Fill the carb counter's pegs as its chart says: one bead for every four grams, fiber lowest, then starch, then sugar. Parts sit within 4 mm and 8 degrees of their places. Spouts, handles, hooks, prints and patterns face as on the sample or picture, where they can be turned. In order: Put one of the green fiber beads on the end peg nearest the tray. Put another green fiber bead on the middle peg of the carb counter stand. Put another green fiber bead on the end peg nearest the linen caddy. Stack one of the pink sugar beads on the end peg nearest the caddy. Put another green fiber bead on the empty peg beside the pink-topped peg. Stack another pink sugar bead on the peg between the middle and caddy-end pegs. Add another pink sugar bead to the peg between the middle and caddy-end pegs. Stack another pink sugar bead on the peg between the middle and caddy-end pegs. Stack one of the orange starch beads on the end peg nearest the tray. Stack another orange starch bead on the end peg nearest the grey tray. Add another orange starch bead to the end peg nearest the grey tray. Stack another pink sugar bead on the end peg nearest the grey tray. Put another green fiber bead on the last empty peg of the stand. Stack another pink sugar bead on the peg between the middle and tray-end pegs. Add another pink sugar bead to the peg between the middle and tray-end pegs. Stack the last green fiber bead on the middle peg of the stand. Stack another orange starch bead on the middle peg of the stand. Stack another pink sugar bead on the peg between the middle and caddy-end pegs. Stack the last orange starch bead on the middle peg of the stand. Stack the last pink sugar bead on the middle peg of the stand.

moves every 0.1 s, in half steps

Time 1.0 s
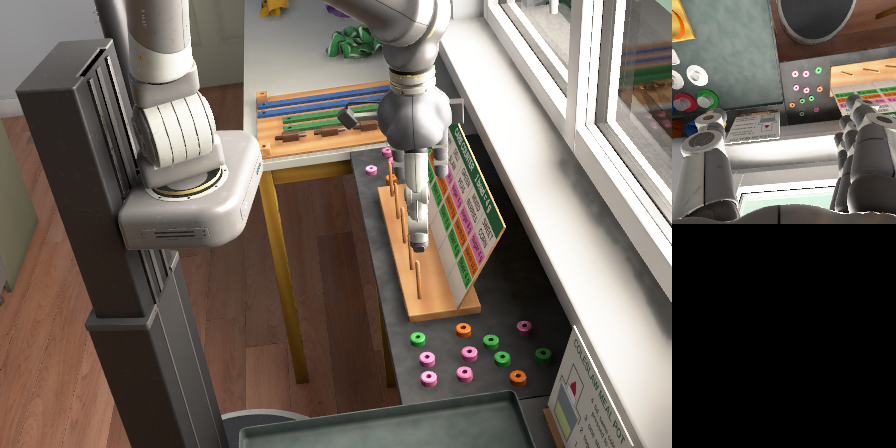C534 R508666501500600500511500599152t500408676i530590678m500590678r470590678e425567546

hold
Ri500503499r500503499
Ri500513494r500513494
Ri500520490r500520490
Ri500528482r500528482
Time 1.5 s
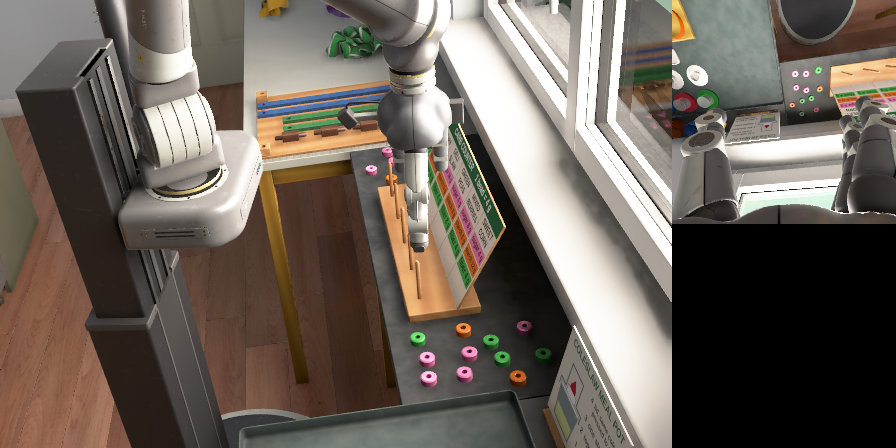C534 R508666501500600500511500599152t500408676i530605672m500590678r470605672e425567546

Ri500522485r500522485
Ri500515489r500515489
Ri500508494r500508494
hold
Rt500501500m500499500
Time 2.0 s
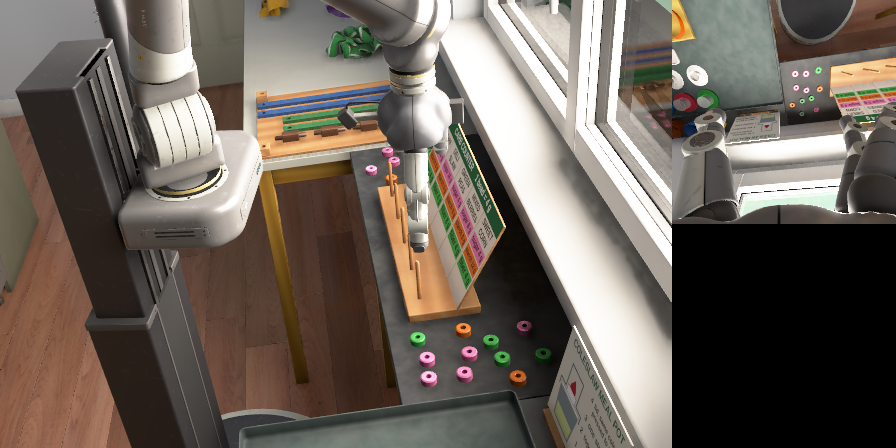C534 R508666501500600500511500599152t500407676i530624658m500590678r470624658e425567546

R500502500t500509500m500491500
R502504499t500512500m500488500
R504510501t500511500m500489500
R509518502t500509499m500490499
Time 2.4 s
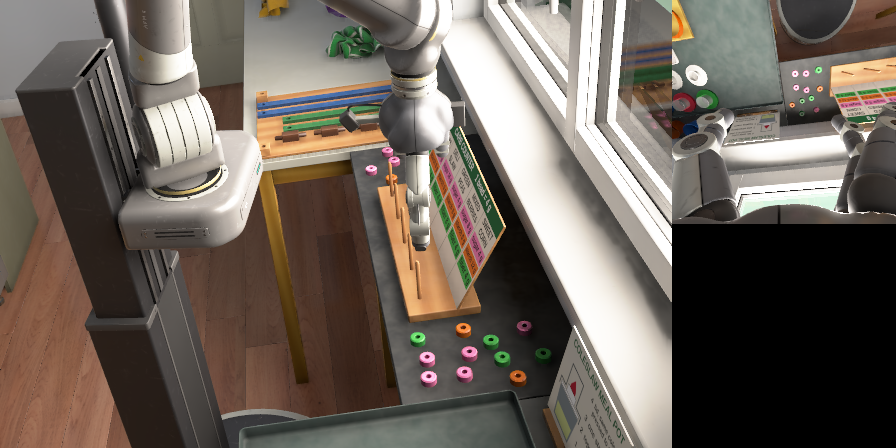C534 R509668501500600500511500599135t500419676i530624658m500578679r470624658e426567545

R511526501t500508499m500489499
R513530502t500507500m500489500
R518538503500502500500t500507500m500488500
R520544503500504500500t500507500m500488500
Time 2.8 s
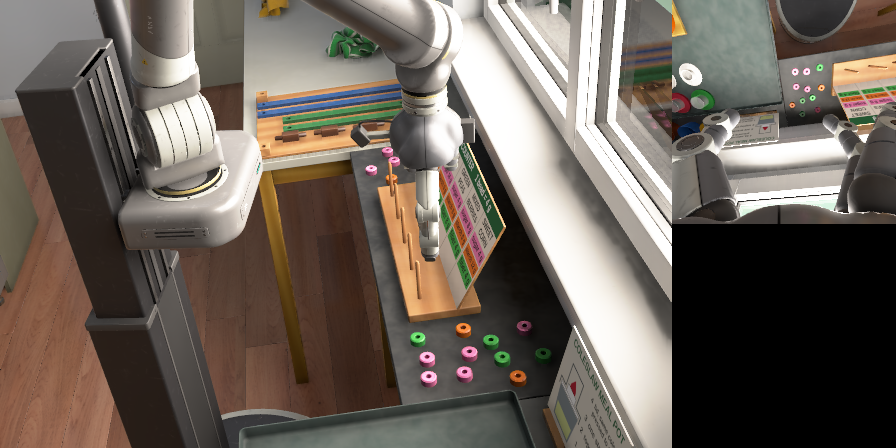C534 R512675502500600500512500599113t500427676i530624658m500564678r470624658e429568541

R520548503500506500500t500507500m500488500
R518548503499506498500t500508500m500488500
R518548503499508498500t500508500m500488500
R518548503500510500500t500509500m500488500
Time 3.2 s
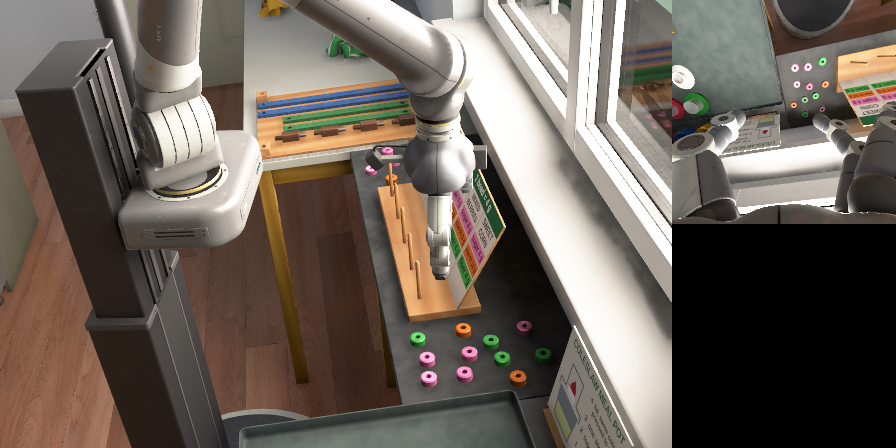C534 R516686503500600500517500598091t500435676i530624658m500550678r470624658e434571535

R518548503500510500500t500510500m500488500
R518550503499510498500t500510500m500488500
R515550502499512498500t500510500m500488500
R515548502499510498500t500509500m500489500
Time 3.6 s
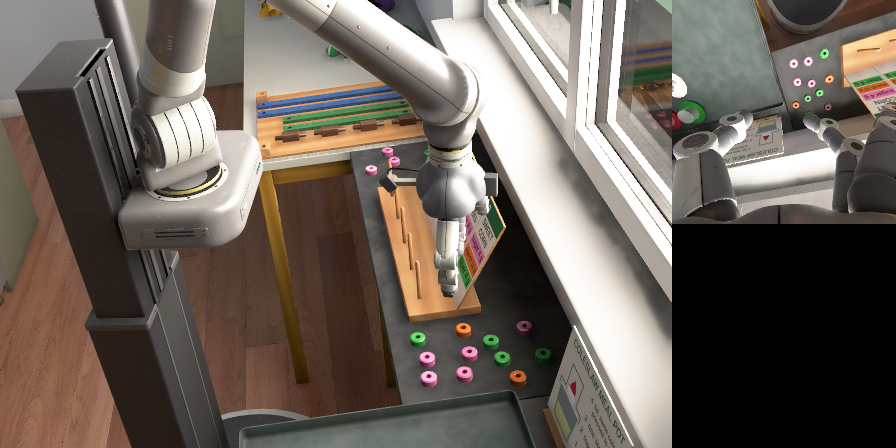C534 R520697503500600500526500597067t500446676i530624658m500536678r470624658e440575530

R515548502500510500500t500511500m500495500
R516550504500510500500t500511500m500496500
R516550504499510498500t500512500
R515548502499510498500t500512499
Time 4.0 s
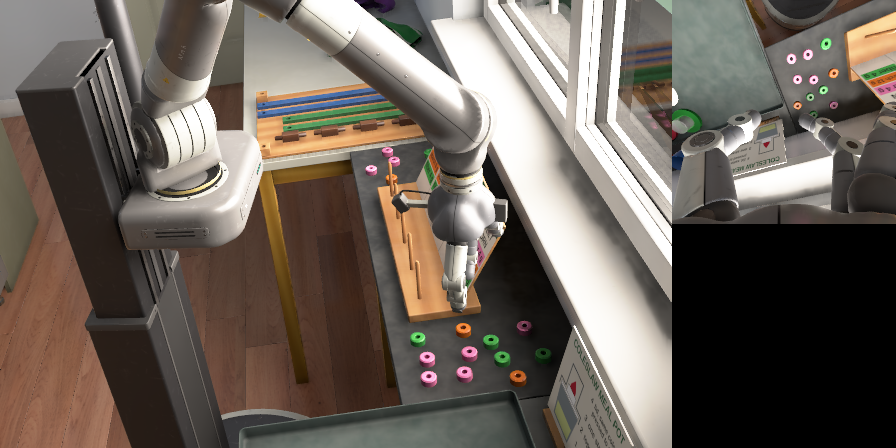C534 R523708504500600500533500594050t500458676i530624658m500531678r470624658e446580526

R515548502500510500500t500501500m500498500
R515550502500510500500t500503499i500499500m500494499r500499500
R516550504499510498500t500504500i500501499m500501500r500501499
R514550504499508498500m500501500
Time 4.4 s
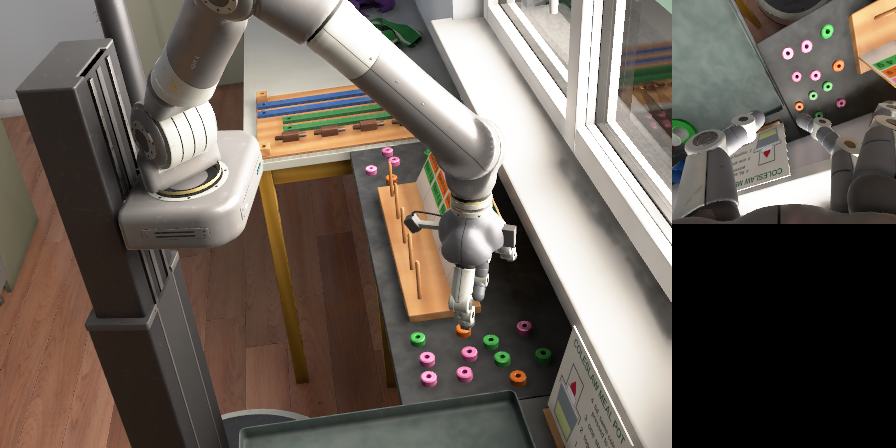C534 R527720504500600500541500591043t500462676i530621660m500528678r470621660e453585523

R514550506500506500500t500505500
R516550506t500501500m500499500
R516548506499502498500t500503499i500501499m500495499r500501499
R515548508t500502500i500503497m500501500r500503497
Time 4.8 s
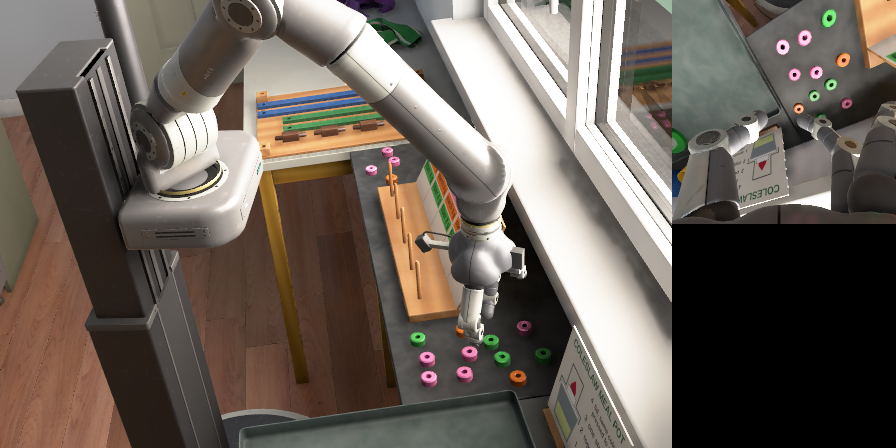C534 R530731506500600501543500590038t500466676i530622659m500527678r470622659e460591520

R513548511e528530488
R516548512e528532490
R518546513e530530496
R518544518e531530500
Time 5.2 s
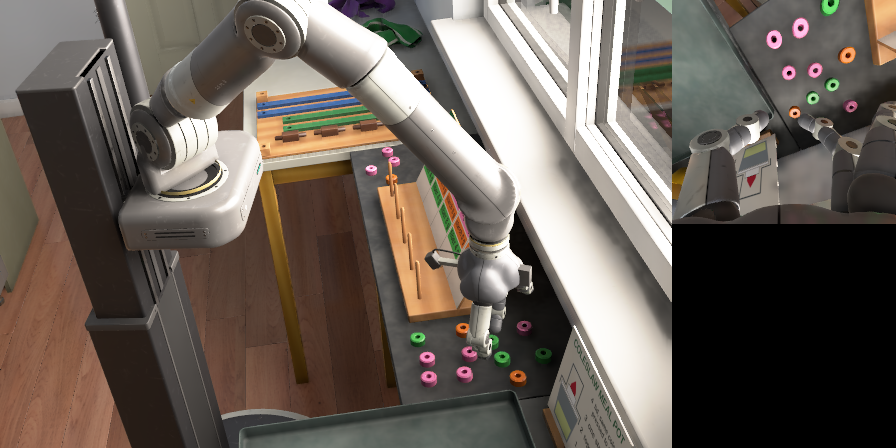C534 R534741508500600500543500590040t500467676i530622659m500530678r470622659e467598518

R517542524e530526504
R518538528e531524508
R519532532e528520511
R517528537
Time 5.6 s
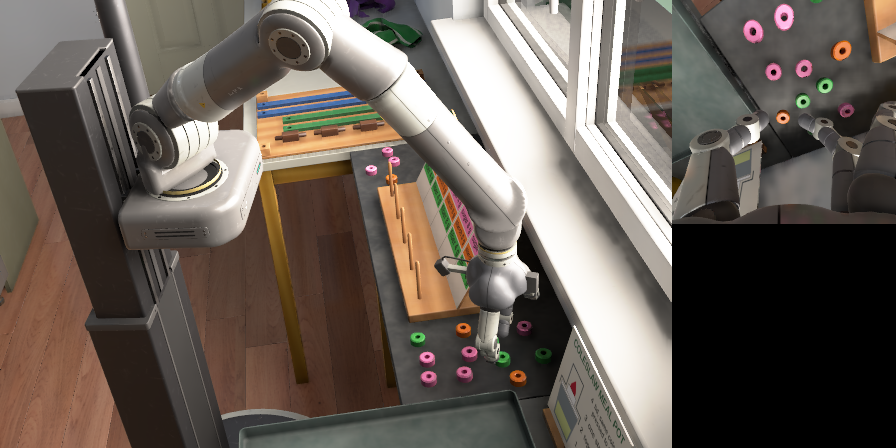C534 R538749515500600500543500590040t500467676i530622659m500530678r470622659e474604520

R515524537
R514524534
R511522526
R509520516
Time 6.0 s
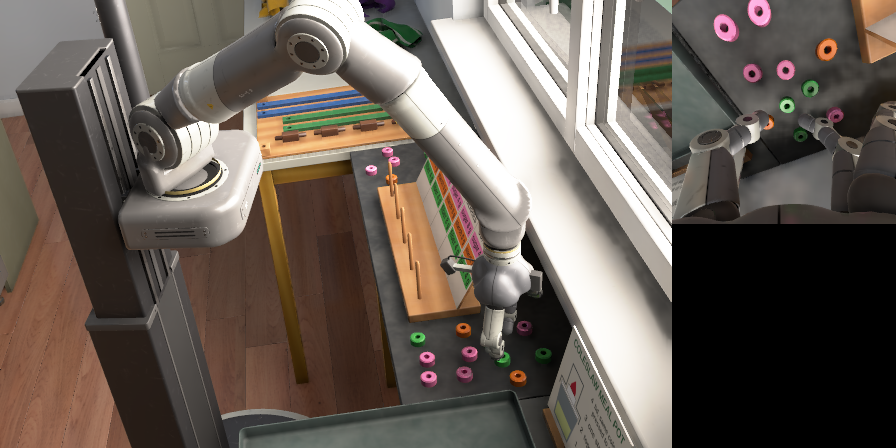C534 R541754521500600500543500590040t500467676i530622659m500530678r470622659e479607523

R505514509
R501508504
hold
R501502502
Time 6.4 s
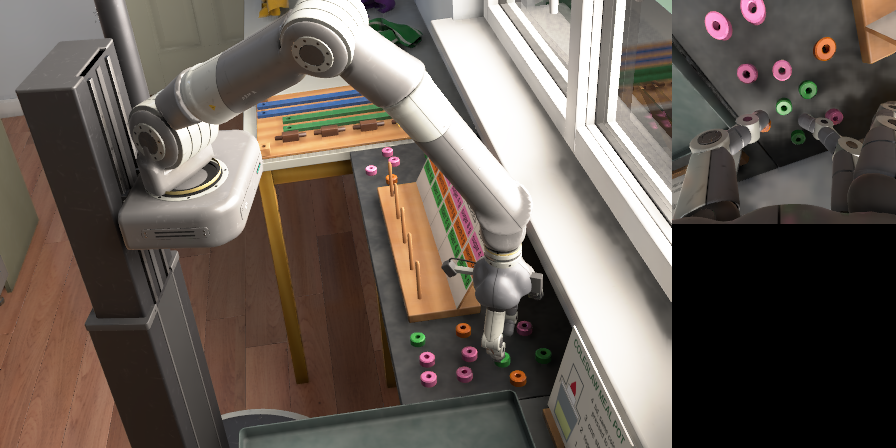C534 R541756522500600500543500590040t500467676i530622659m500530678r470622659e480609523

R501502502
hold
hold
R498502501
R498520501
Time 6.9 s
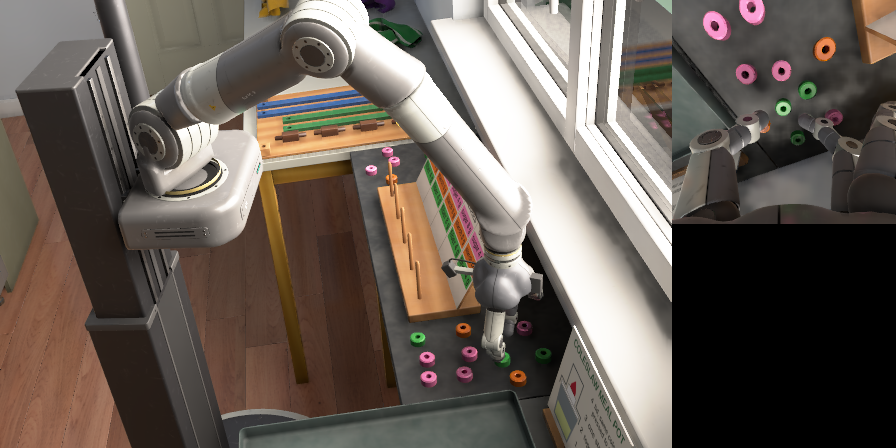C534 R541757522500600500543500590040t500467676i530622659m500530678r470622659e480609523

R498538501
R500538500
R500528500t500504500i500503497m500496500r500503497
R499518498t500508500m500494500
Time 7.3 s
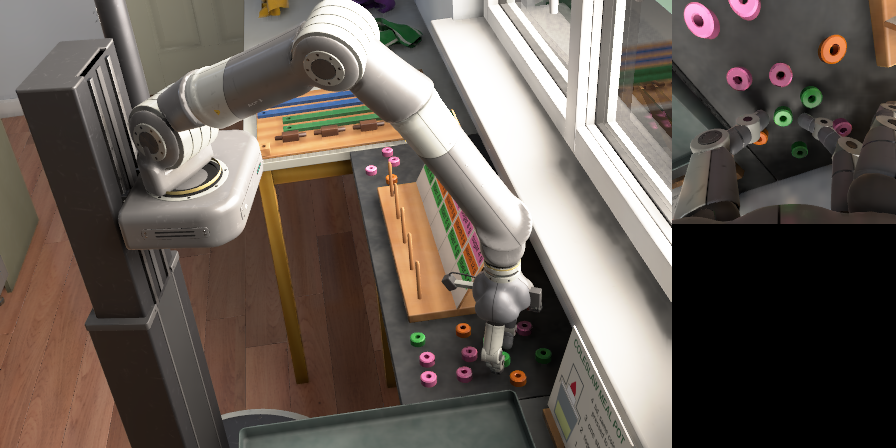C534 R541765523500600500543500590037t500468676i530622660m500529678r470622660e484614523

R499510498t500503499i500501499m500496499r500501499
R500506500t500502500i500503497m500498500r500503497
Rt500505500m500496500
Rt500504501m500497501
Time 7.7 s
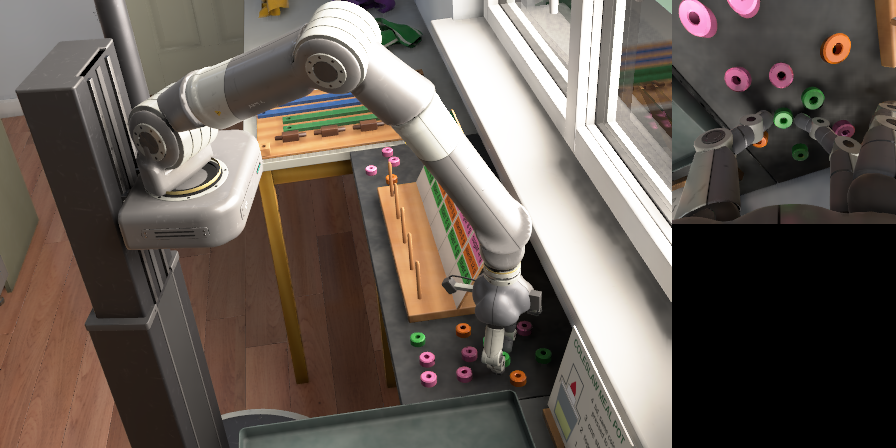C534 R541766523500600500543500590028t500473676i530621660m500524678r470621660e484615523

Rt500504500m500496500
Rt500501500m500499500
Rt500503499i500502498m500495498r500502498
R500500500t500505498i500497502m500492497r500497502
R498488499i500493505r500493505
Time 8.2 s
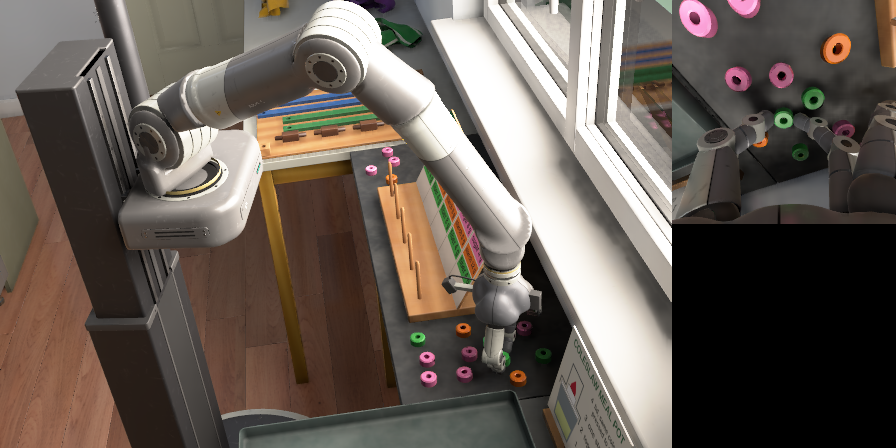C534 R541765522500600500543500590025t500475676i530619662m500522678r470619662e484615523

R495474495t500506498i500493506m500492498r500493506
R479452485500498500500i500495503r500495503
R462436475500496500500i500498501r500498501
R445428474500490500500i500498502r500498501
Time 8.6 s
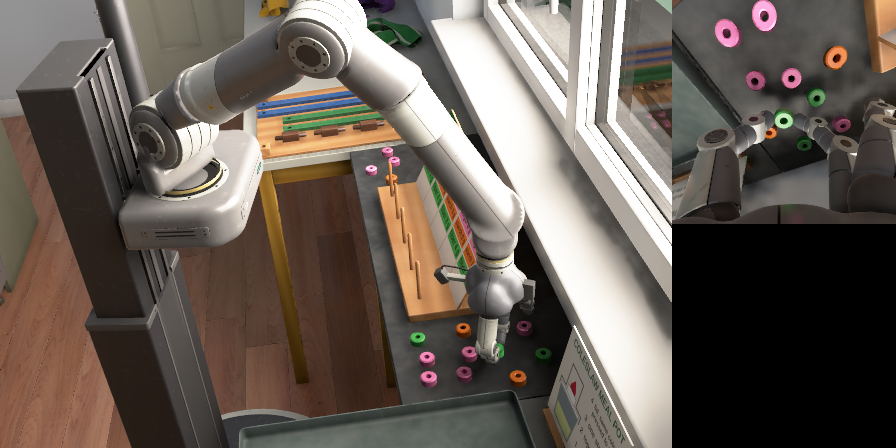C534 R536756519501600500542500591024t500475675i530609669m500522678r470609669e478607522

R434430481501482502500i500493504r500493504
R428436504501476502500i500494503
R428444531501474502500i500499501r500493504
R436454560501474502500r500495503
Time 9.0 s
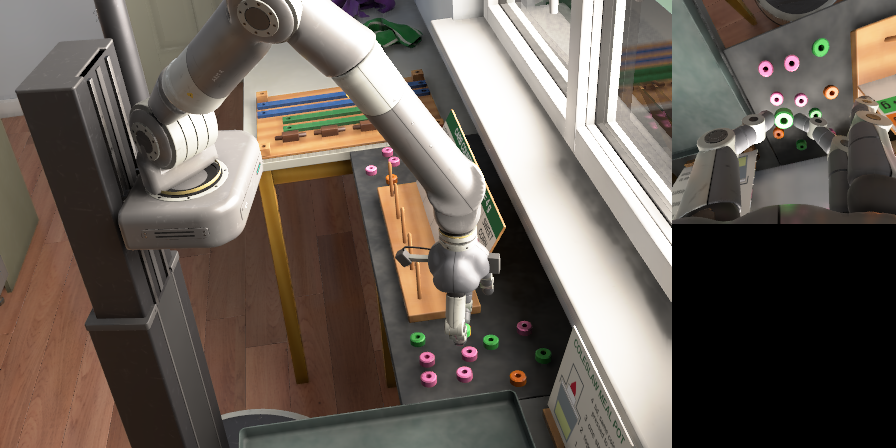C534 R521742520501600500526500597024t500475675i530600675m500522678r470603673e463592522

R448466579501474502500
R462476592501474502500
R472484597501474502500
R479488602500474500500
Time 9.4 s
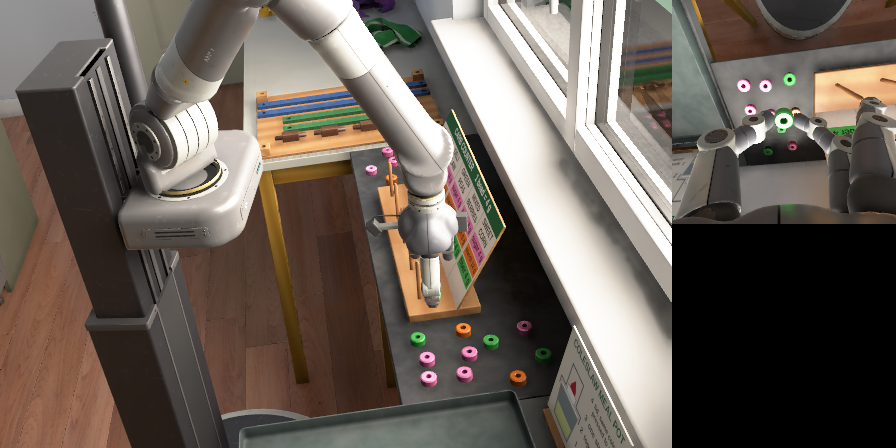C534 R512736539500600500506500600024t500475675i530606672m500522678r470600675e459583532

R483492601500476500500
R486494596501482502500
R489496586502490501500
R493498562
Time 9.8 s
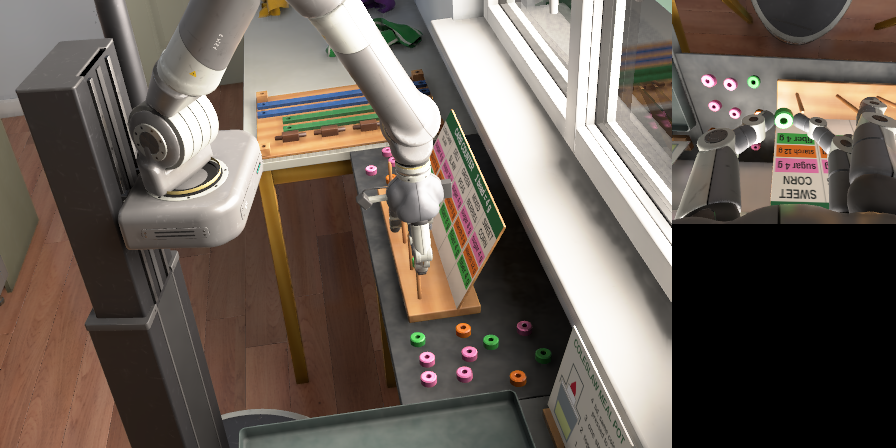C534 R509734560500600500492500600024t500475675i530606672m500522678r470600675e460581542

R496500537
R496500516
R498500507
hold
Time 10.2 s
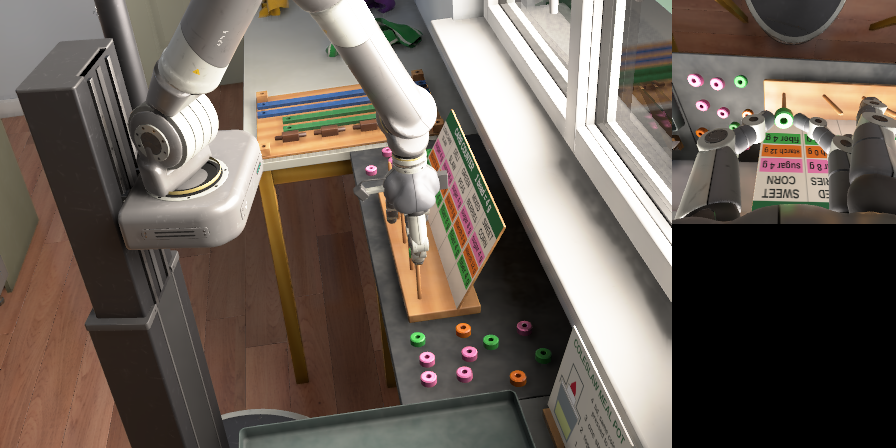C534 R508734565500600500492500600024t500475675i530606672m500522678r470600675e461580545

hold
hold
R500510500
R501518502
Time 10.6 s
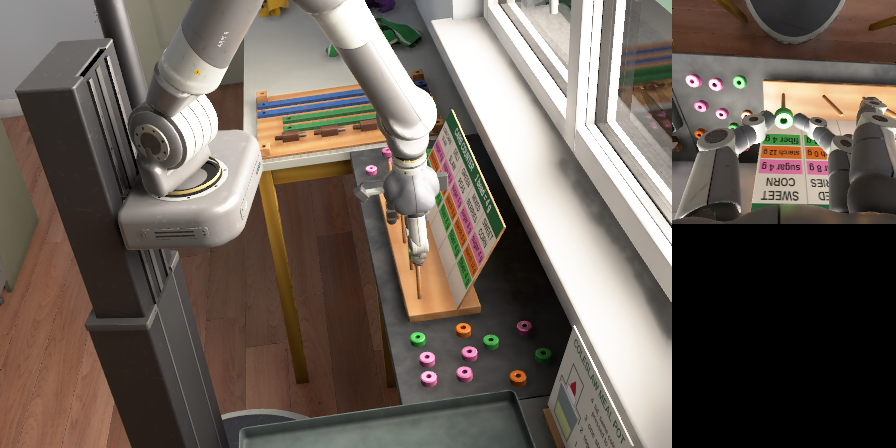C534 R508736565500600501492499600024t500475675i530606672m500522678r470600675e461581545

R501522502
R500524500
R500530500
R500536500
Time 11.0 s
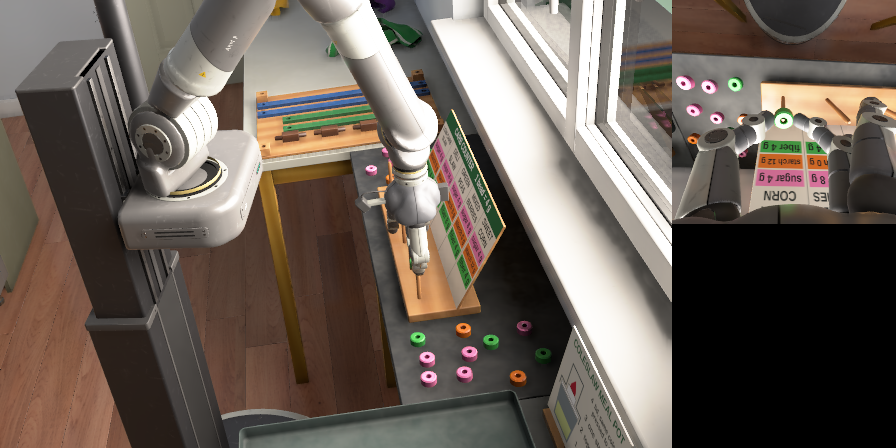C534 R508742566500600501493499600024t500475675i530606672m500522678r470600675e466584545

R500542500
R500546500
R500548500
R500546500
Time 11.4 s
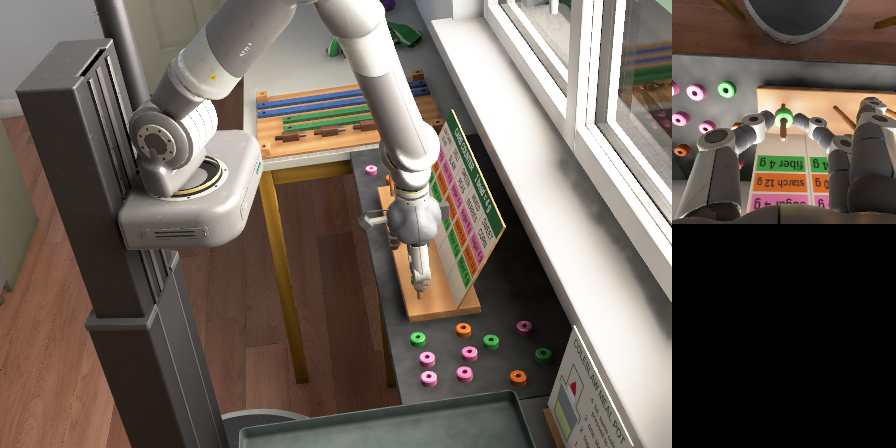C534 R508752566500600501492499600024t500475675i530606672m500522678r470600675e474590547

R498542501
R498538501t500504499m500494498
R500528500t500501500i500501500m500498500
R500518500t500499500m500501500
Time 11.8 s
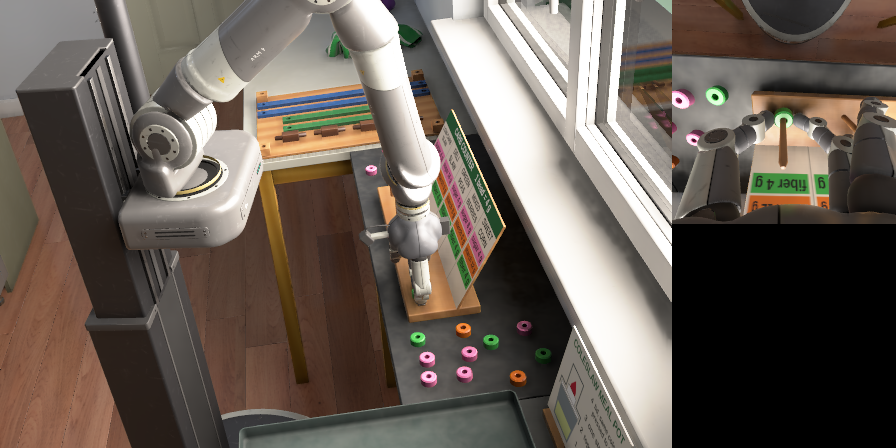C534 R508760566500600501492499600025t500475676i530606672m500523678r470600675e481596550

Rt500498500m500502500
Rt500497500i500501500m500503500
Rt500495500m500504500
Rt500493500i500508494m500506500r500512493
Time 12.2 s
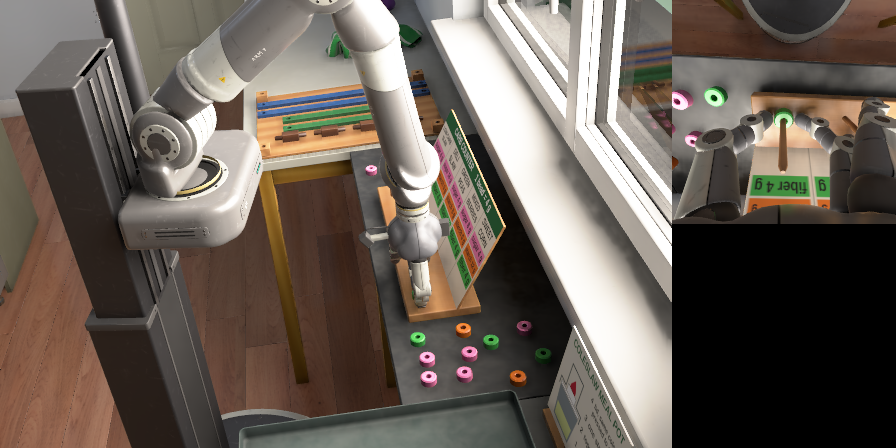C534 R508760566500600500492500600031t500472676i530607671m500526678r470600675e481597551

Rt500492500r500515491
Rt500493500i500515489r500514491
Rt500497500i500515489r500509493
R500488500t500501500i500511492m500501500r500506495
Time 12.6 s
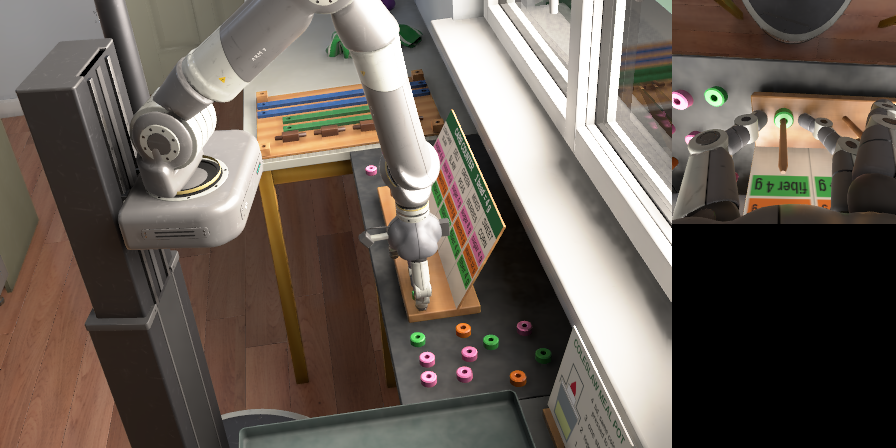C534 R508760566500600501492500600042t500465676i530618663m500530678r470614666e481597551

R500472500r500506495
R496448501500498500500i500505496
R492426500500496500500r500506495
R489414497500486500500
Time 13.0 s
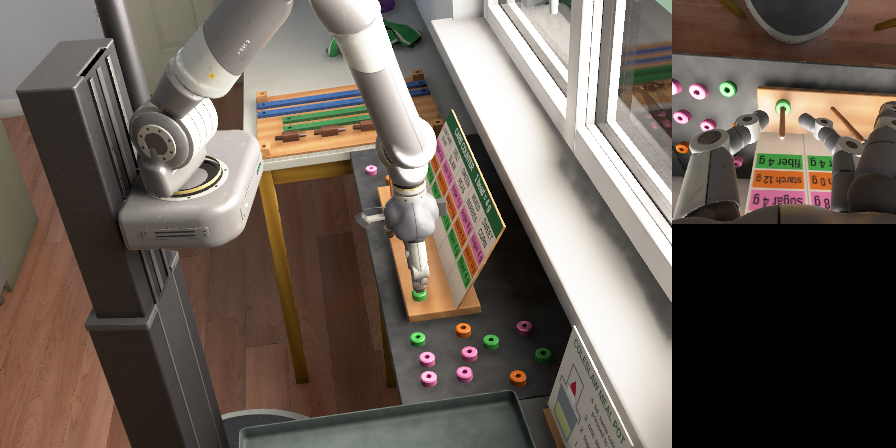C534 R507747566501600500489500599040t500467676i530623658m500530678r470616664e473589548

R490414493500476500500r500505496
R497428482499470502500r500505496
R511446472499466502500r500505496
R521462465501464502500r500505496
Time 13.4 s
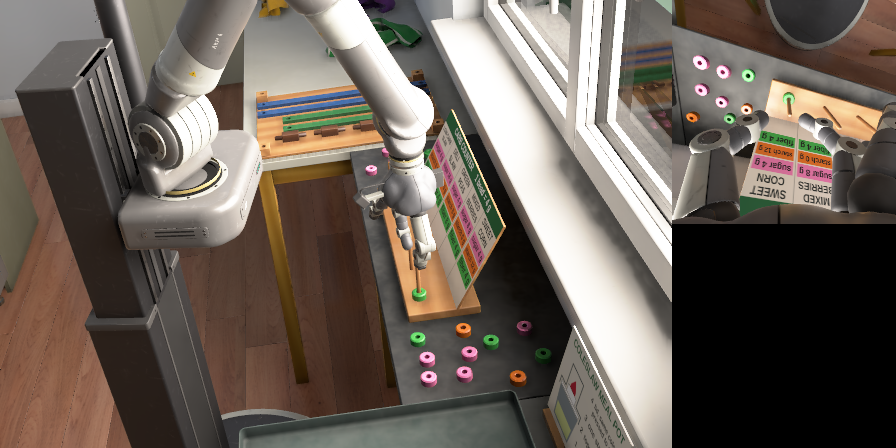C534 R507732561500600500466501594040t500467676i530625657m500531678r470621660e459580541

R528472459500464500500r500504496
R533484455500466500500
R537494456500466500500r500504497
R540504459500466500500r500503497
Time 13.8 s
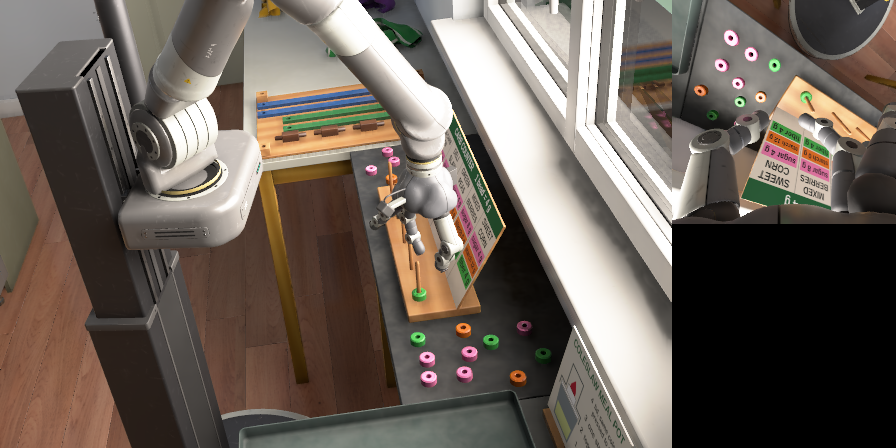C534 R515729552500600500442500582040t500467676i530625657m500531678r470623659e456582533

R543512461500466500500r500504496
R542518463500466500500r500502498
R542522465500466500500r500501499
R541524468499464498500
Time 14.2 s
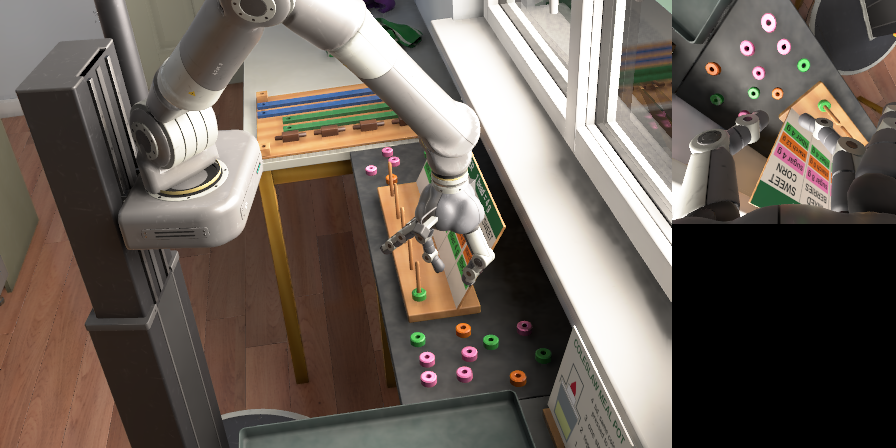C534 R524733544500600501423499563040t500467676i530625657m500531678r470625657e461589525

R539528470499464498500
R538532473498466499500
R536536473498466499500
R533542478500466500500
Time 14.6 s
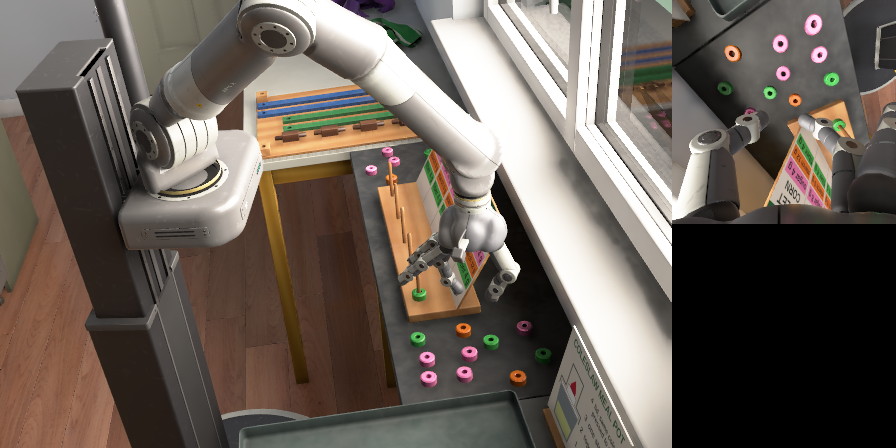C534 R532741538500600500408500540040t500467676i530625657m500531678r470625657e467598519

R529548479500466500500
R524560483499470498500
R519570486499476498500
R512558490499484498500
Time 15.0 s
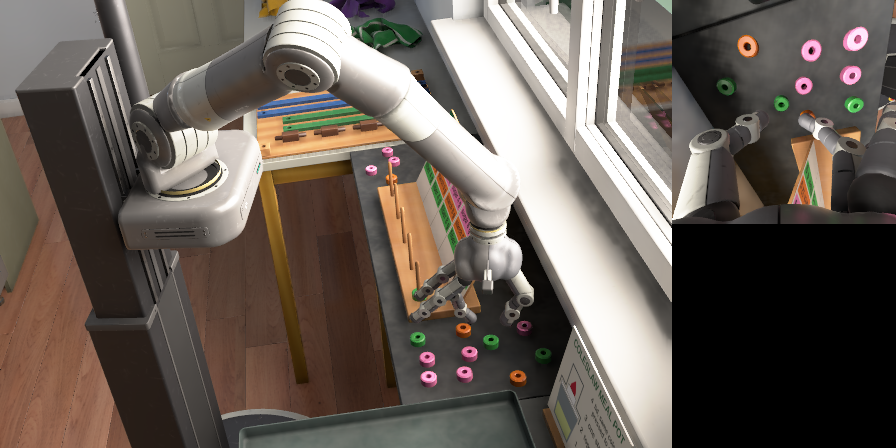C534 R537755534499600500402499520040t500467676i530625657m500531678r470625657e474610514

R505536496e512528490
R500516500
R498506501
hold
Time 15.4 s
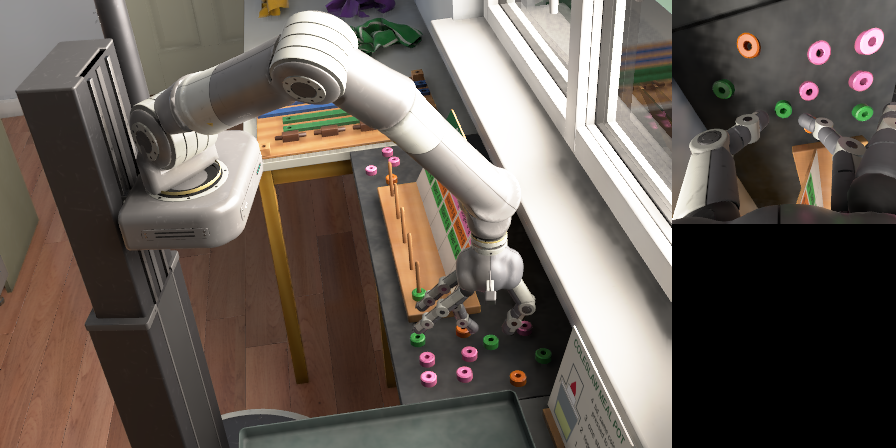C534 R537758534500600500402500519040t500467676i530625657m500531678r470625657e476614513

hold
hold
R500514500
R502526501
R502530501
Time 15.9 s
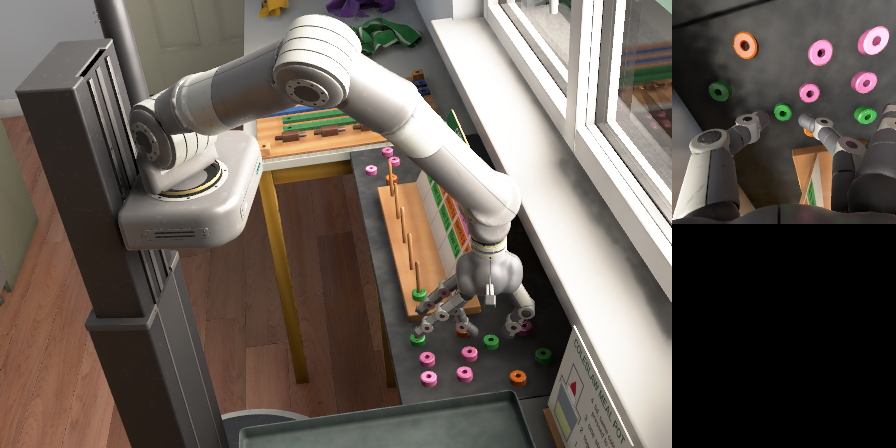C534 R537761534500600500402500519040t500467676i530625657m500531678r470625657e478616513

R500526500t500504500m500496500
R498520499t500511500m500490500
R499512498t500503500i500499501m500495499r500498502
R502504499t500502500i500500499m500498500r500500501
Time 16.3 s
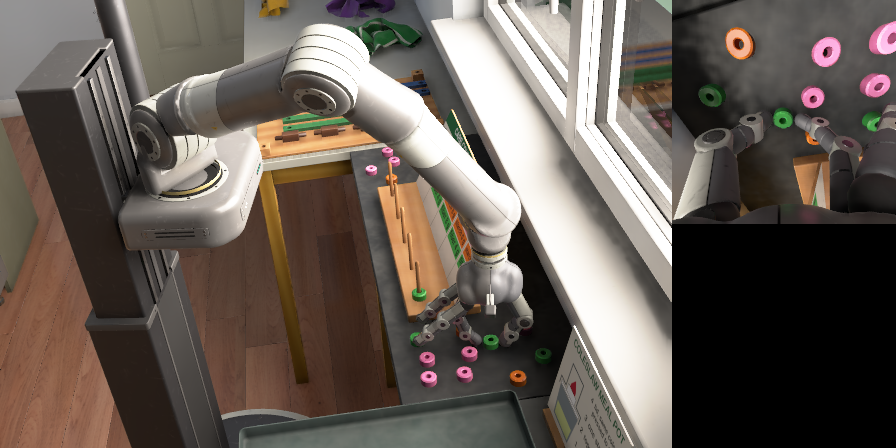C534 R537766534500600500402500519028t500473676i530625657m500524678r470625657e480619513

Rt500502500m500499500
Rt500503499i500499501m500495499r500499501
Rt500506498i500495504m500490497r500495505
Ri500493506r500491507
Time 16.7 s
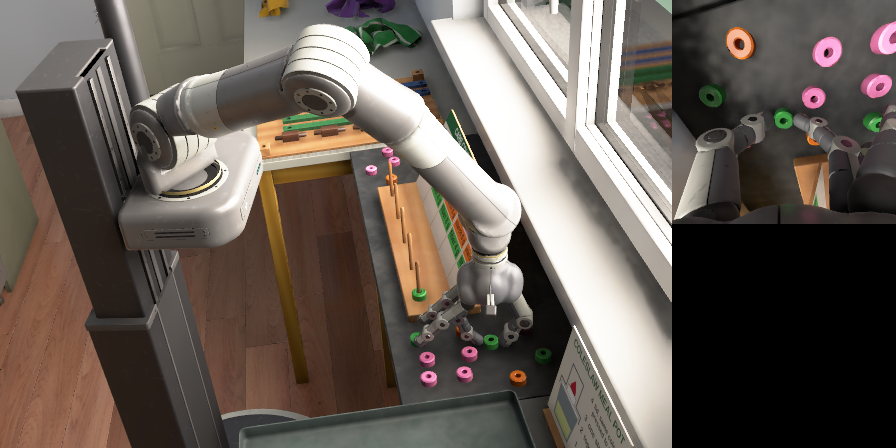C534 R538766534500600500402500519025t500474675i530623658m500522677r470622659e480619513

Rt500505499i500492506r500490508
Ri500492506m500493498r500492506
R497488503i500492506r500492506
R493470510i500492505r500492505
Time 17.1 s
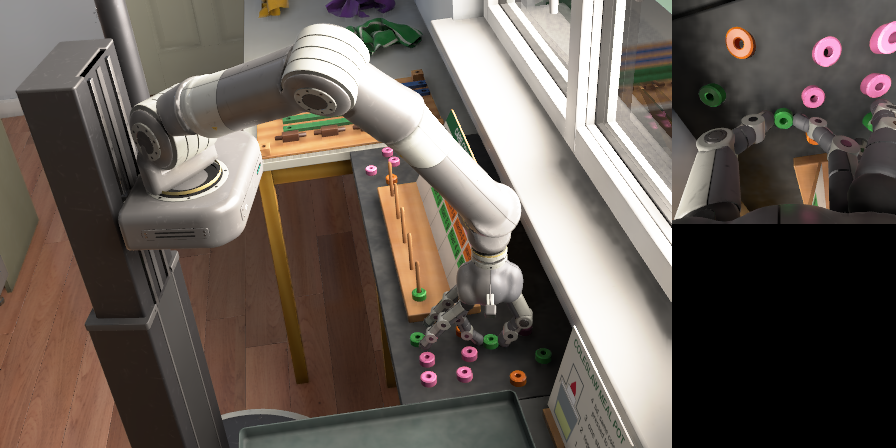C534 R537765534500600500402500519024t500475675i530613666m500522677r470612667e479618513

R482448524i500492505r500493505
R467432538i500492505r500495503
R460422549500504500500i500492505r500496502
R456420556501510502500i500492505r500499500
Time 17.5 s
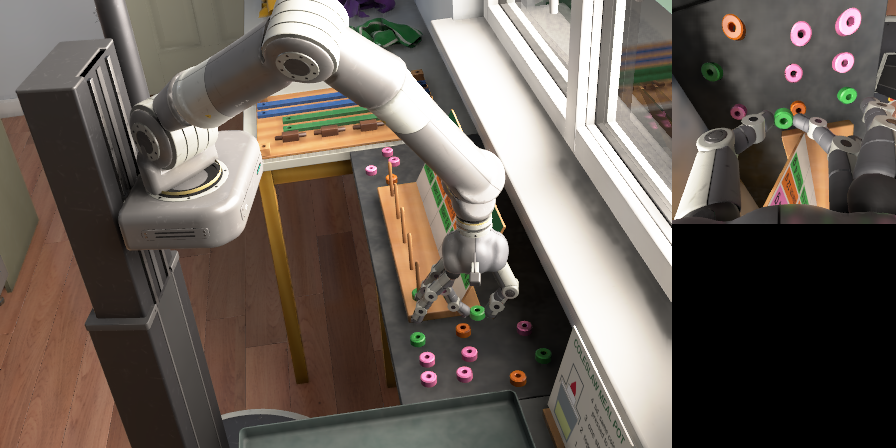C534 R531751542501600500402501520024t500475675i530604672m500522677r470604672e473605517

R454426565501518502500i500491504r500498501
R455436575501524502500r500496502
R458448587501526502500
R462460594501528502500
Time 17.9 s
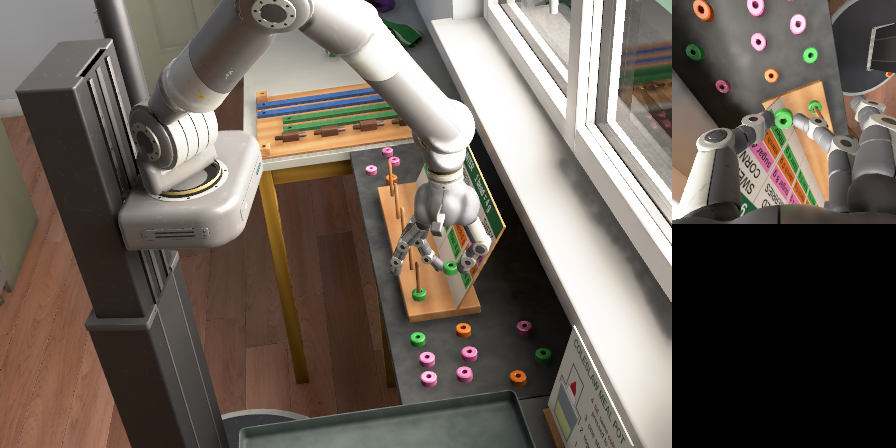C534 R522737558501600500407501536024t500475675i530595676m500522677r470601674e466591528

R468474599501528502500i500499501r500497501
R471486602501526502500
R472494606502526501500r500497501
R474496605502526501500r500496501
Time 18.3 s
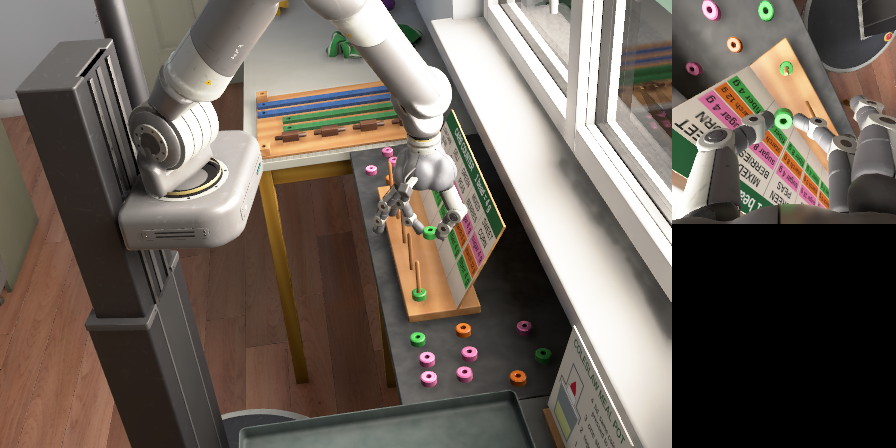C534 R515733580501600500416501554024t500475675i530595676m500522677r470597675e467586542

R469500604501522502500
R467502603500516500500
R465506597e519504551
R468508586502502499500e519508545
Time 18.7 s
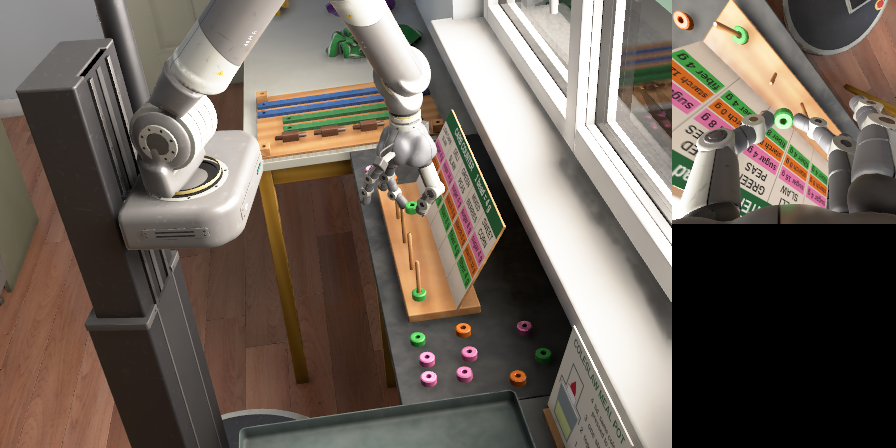C534 R508733603500600499424501565024t500475675i530594676m500522677r470594676e470585556

R478508560
R488506537
R492504517501500502500
R497502505
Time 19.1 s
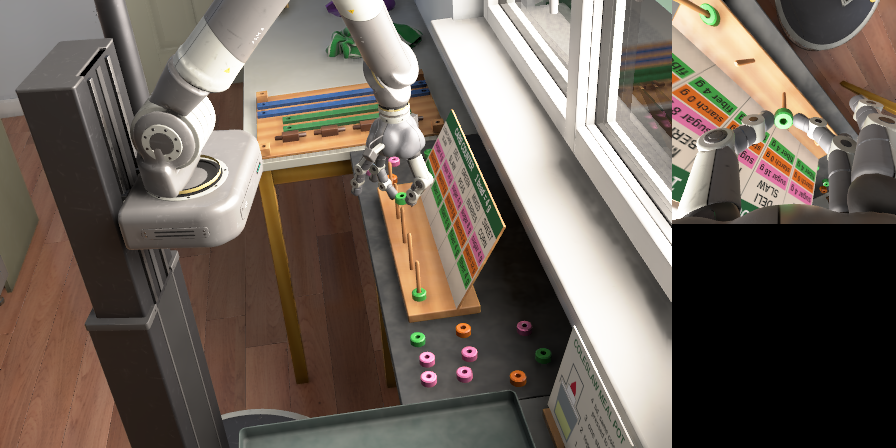C534 R504735612500600500424500565024t500475675i530594676m500522677r470594676e473587562

hold
R500500500502500499500
hold
hold
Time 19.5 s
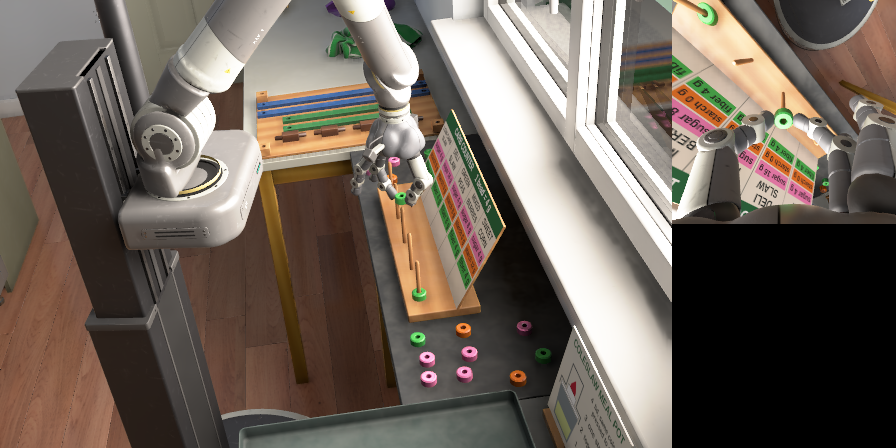C534 R504735613500600500424500565024t500475675i530594677m500522677r470594676e473587561

R499508498
R498516499
R498522499
R499524498
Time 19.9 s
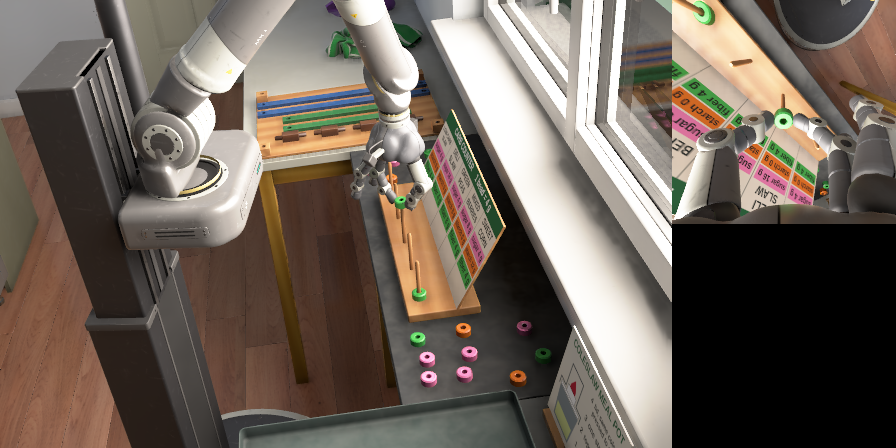C534 R504738612500600500424500565024t500475675i530594677m500522677r470594676e475588562

R499530498
R500534500
R500542500
R500546500
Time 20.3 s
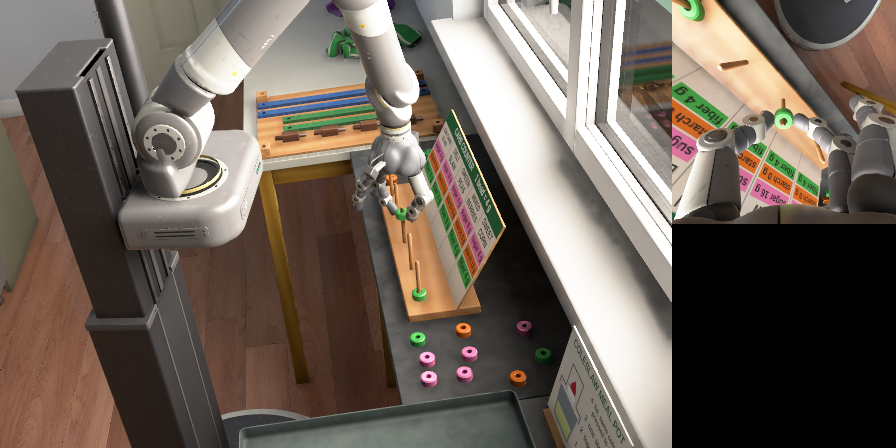C534 R504745612500600500424500565024t500475675i530594677m500522677r470594676e479593565

R500548500
R500546500
R500544500
R500538500t500504499m500495499
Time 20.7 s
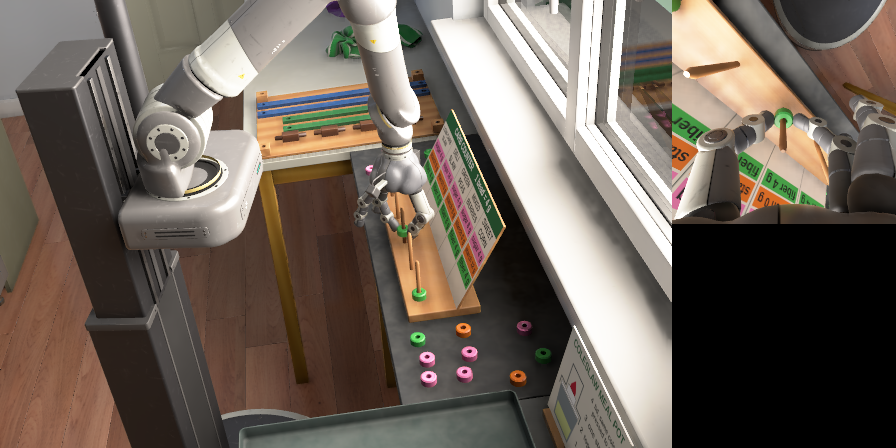C534 R504756612500600500424500565024t500475675i530594677m500522677r470594676e485599570

R498528501t500501500m500498500
R499516498t500499500m500501500
R500508500t500498500m500502500
R500502500t500496500m500503500
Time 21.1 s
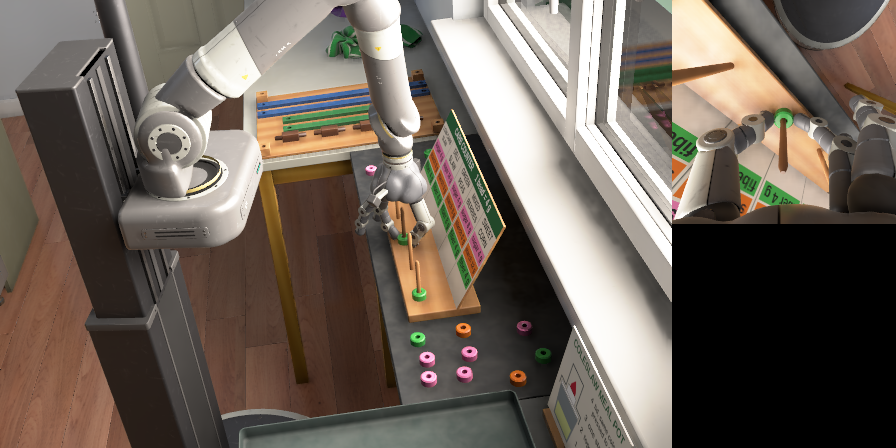C534 R504760612500600500424500565026t500474675i530594677m500523678r470594676e487602573

Rt500495500m500504499
Rt500493500i500515492m500505500r500514493
Rt500492500i500517491m500505500r500517491
R500498500t500492501i500520487r500521488
